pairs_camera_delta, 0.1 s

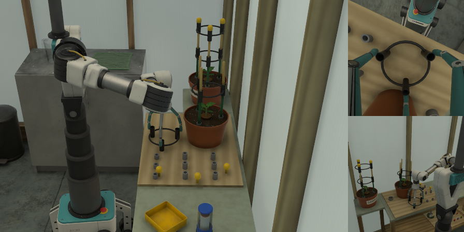R -51 84 2177, -1 85 52, 12 -52 85, 165, tips 0 -90 200, 74 43 199, -79 46 200. Base. Camera 2074, 0 -85 -52

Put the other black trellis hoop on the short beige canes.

position x=+0 y=-1 z=+0 grip=-4 thumb thumb_x=+0 thumb_y=+0 thumb_z=+0 index index_x=-5 index_y=-3 index_z=+0 middle middle_x=+0 middle_y=+0 middle_z=+0 | base forward=+0 left=+0 turn_left=+0.0
